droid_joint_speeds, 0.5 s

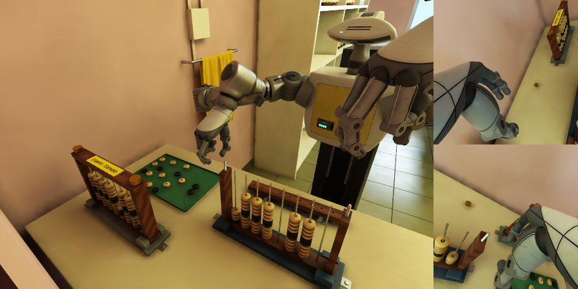R joints 74 51 -47 118 59 -102 75, 653 -148 223, 0 0 -100, 100 -6 0, 22, tips 15 24 122, 17 77 124, 7 47 79, -11 44 70. L joints 98 58 -46 84 91 -91 21, 702 211 433, 0 0 -100, -87 50 0, 54, tips 13 -16 134, 26 -86 135, 6 -86 135, -11 -44 71. Torso joints 588. Base. Camera 1015 250 577, -59 -64 -49, -71 70 -6

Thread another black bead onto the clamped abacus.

[-0.38, 0.19, -0.12, 0.07, -0.33, 0.01, 0.40, 0.79, 0.000, 0.000, 0.000, 0.000, 0.000, 0.000, 0.000, 0.000, 0.000, 0.000, 0.000, 0.000, 0.01, 0.00, 0.00, -0.01, 0.00, -0.01, 0.00, 0.48, 0.000, 0.000, 0.000, 0.000, 0.000, 0.000, 0.000, 0.000, 0.000, 0.000, 0.000, 0.000, -0.005, 0.000, 0.000, 0.000]
